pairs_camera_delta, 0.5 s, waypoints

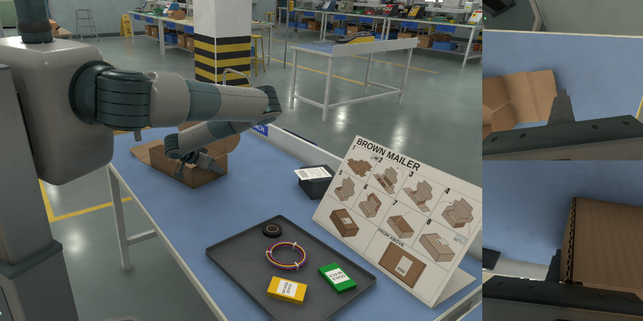R -85 37 1428, 51 33 79, -74 -31 60, 10. L -459 -99 1650, 7 93 36, -71 -21 67, 0. Base. Camera 684, 1 -90 -43

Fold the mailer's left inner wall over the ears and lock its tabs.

R: position x=+1 y=+2 z=+1 rotation rx=+0.5 ry=+0.7 rz=-0.6 grip=-2 | L: position x=+7 y=+32 z=+8 rotation rx=-5.3 ry=+1.0 rz=-5.2 | base forward=+0 left=+0 turn_left=+0.0
